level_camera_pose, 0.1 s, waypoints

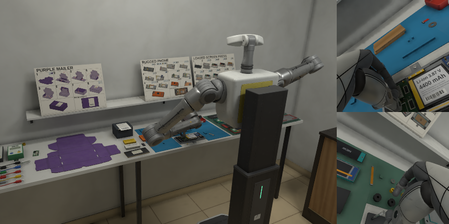R 659 743 2118, 0 100 0, -22 0 98, 17, tips 16 28 122, 18 74 123, 7 47 81, -10 43 72. L 109 868 1825, 0 100 0, 53 0 -85, 0, tips 18 -43 123, 19 -60 124, 7 -47 80, -11 -43 72. Base. Camera 896, 1 35 93, 100 -2 0
R665686779500600500478500598017t500500500i500500500m500500500r500500500 L527717706500600500553500415000t500500500i500500500m500500500r500500500 B500500500

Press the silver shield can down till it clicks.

R665686779500600500478500597017i500499500 L527720706500600500552500415000t501494498i501506498m500500498r500500498
